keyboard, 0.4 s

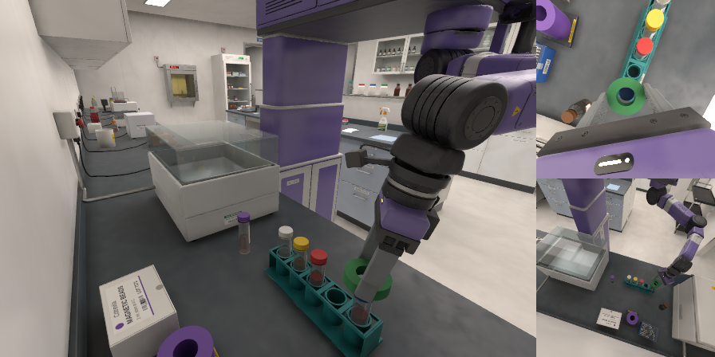R 160 285 308, -18 98 7, 37 0 93, 69. Camera 441, 0 37 93, 100 -1 0

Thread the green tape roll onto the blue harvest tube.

> f21 w1 x10
